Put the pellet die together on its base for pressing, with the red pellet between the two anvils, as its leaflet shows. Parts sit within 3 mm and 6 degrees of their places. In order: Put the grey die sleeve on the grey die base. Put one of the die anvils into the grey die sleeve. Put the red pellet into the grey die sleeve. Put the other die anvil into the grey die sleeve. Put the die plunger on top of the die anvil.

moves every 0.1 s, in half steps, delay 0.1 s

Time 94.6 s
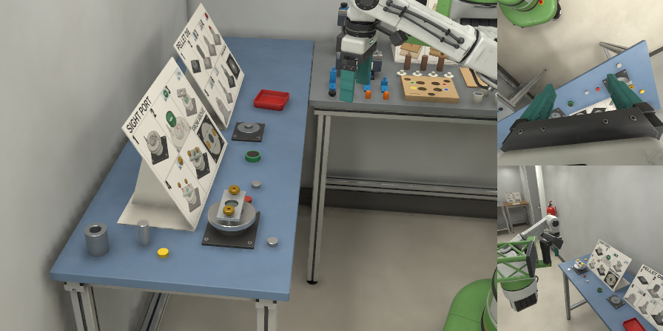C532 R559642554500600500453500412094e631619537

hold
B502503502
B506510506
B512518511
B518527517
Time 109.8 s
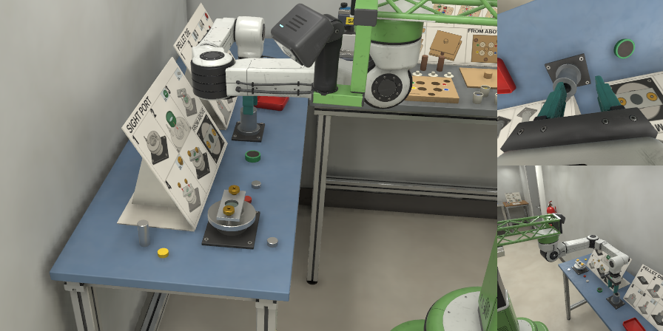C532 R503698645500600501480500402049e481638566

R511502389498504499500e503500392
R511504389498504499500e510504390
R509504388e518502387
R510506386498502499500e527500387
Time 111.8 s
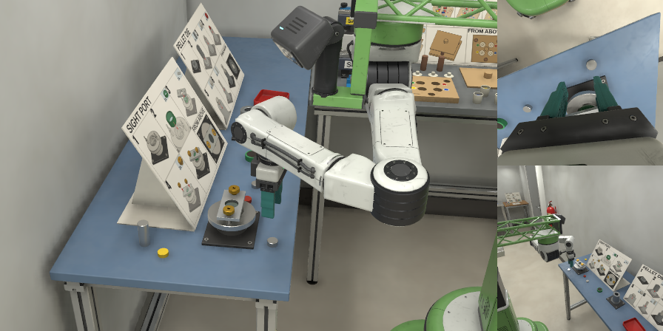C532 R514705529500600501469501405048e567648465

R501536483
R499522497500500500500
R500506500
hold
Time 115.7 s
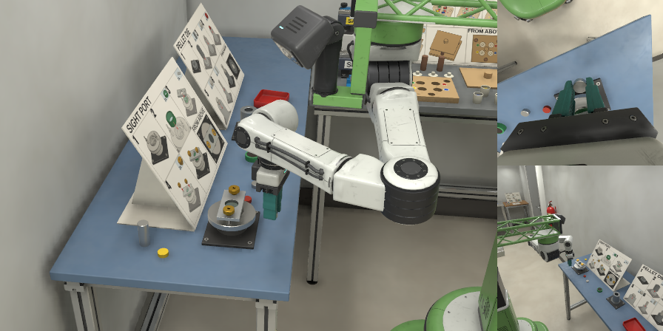C532 R514703529499600500465500406023e566646465

R492474610501512498500e351524542
R490488614500512500500e344536563
R490494614500512500500e346518577
R491496617500512500500
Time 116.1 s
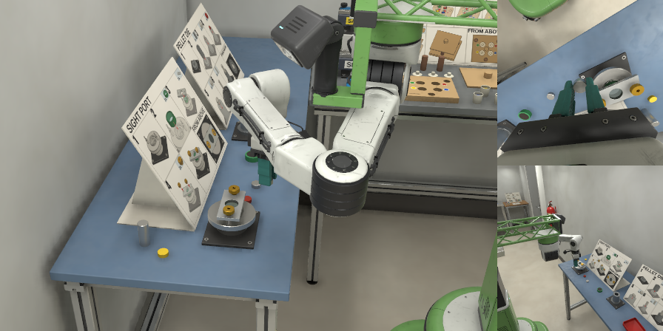C532 R512696551500600500457500410023e535648473

R491498617502512501500
R492498615502512501500e382492609
R490498614502512501500e396478613
R490496614500514500500e408480616
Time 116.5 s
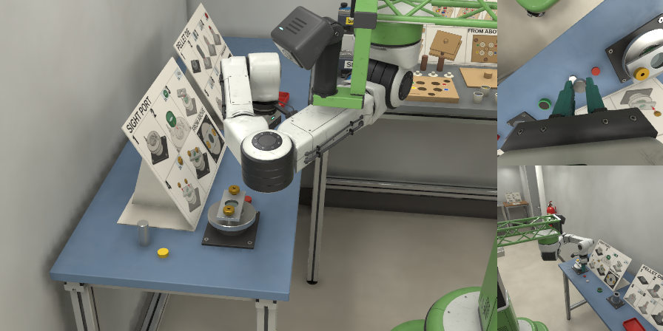C532 R509695576500600500449500414023e506647494

R492496615502514501500e423490621
R492496615502512501500e436494621
R492498615500512500500e447494621
R490496614500512500500
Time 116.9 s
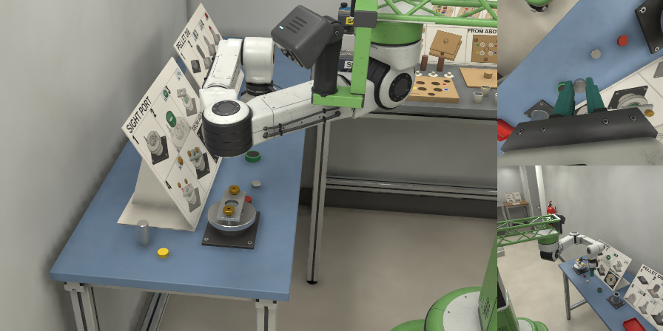C532 R507695600500600500441500419023e489644520

R490496614502512501500
R490496614502512501500
R490498614502514501500e487492611
R490498614502512501500e495488612
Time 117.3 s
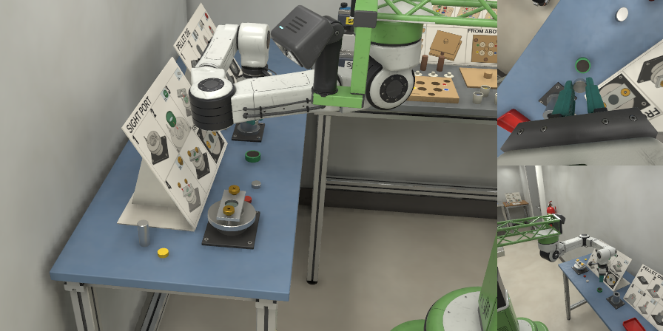C532 R505694624500600499434500425023e481643546

R490498614502512501500e501492604
R491500608502510501500e508496603
R492504595502508501500e511498586
R493514565e510506555
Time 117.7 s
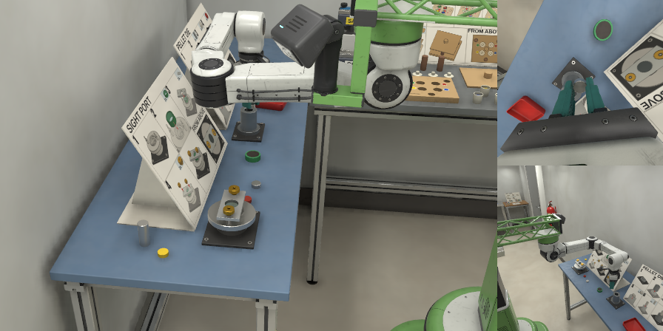C532 R503694648500600499428500430023e481641569

R493520534e506506529
R495516511e502508505
hold
hold
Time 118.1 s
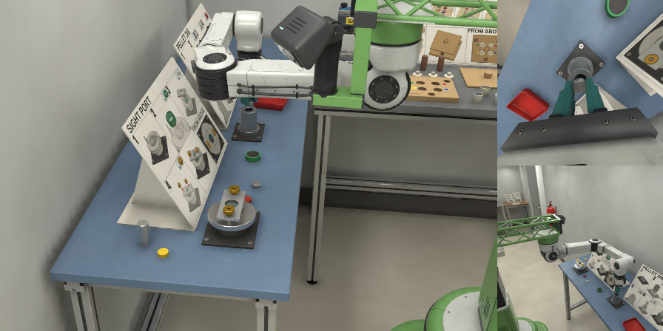C532 R502698657500600500427500432023e483643577

R501502498
hold
hold
R498510499
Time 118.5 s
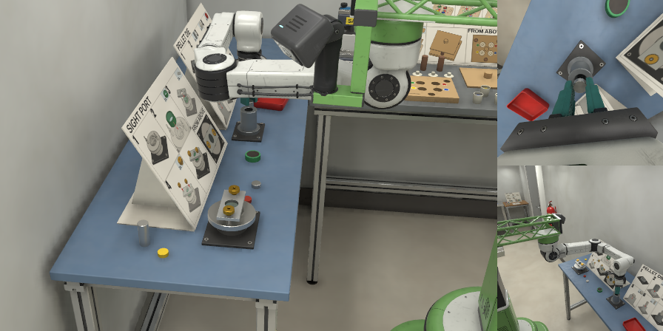C532 R502698657500600500427500432023e483643577

R498520499
R500522500
R500516500
R500512500
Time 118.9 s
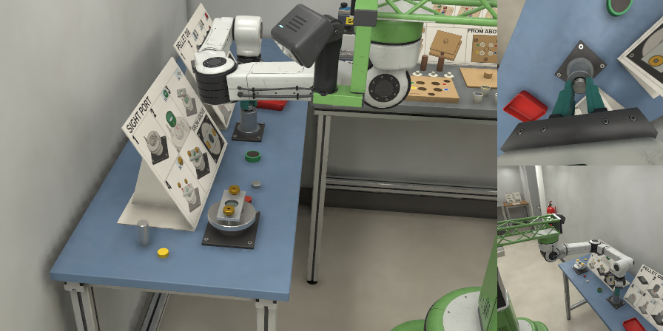C532 R502701657500600500427500432023e483645577

R500508500
R500504500
hold
hold
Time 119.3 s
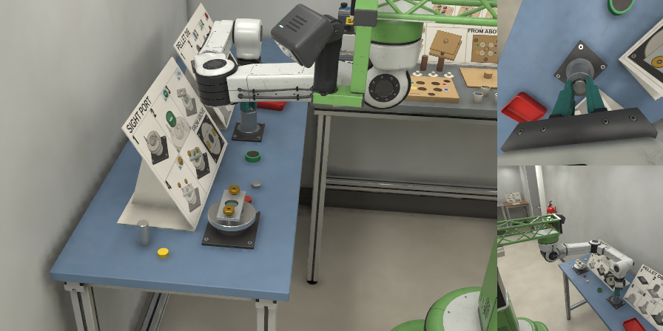C532 R502703657500600500427500432023e483646577

hold
R502500501500500500511
hold
hold
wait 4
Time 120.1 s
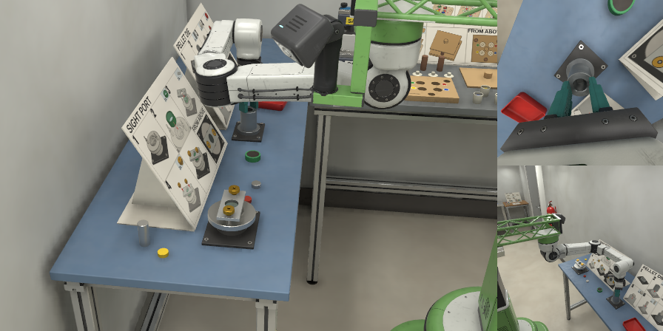C532 R502703657500600500427500432034e483646577

hold
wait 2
R500482491
R499468478500500500514
R497472444500502500500e488482449
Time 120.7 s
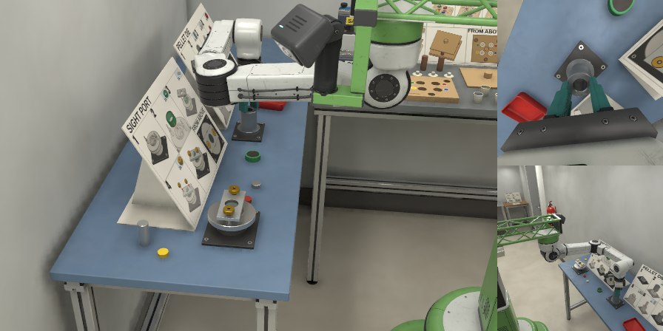C532 R502702657500600500427500432034e483646576

R498488411500506500500e486490415
R497498391500510500500
R498502389498514499500
R498506389498516499500
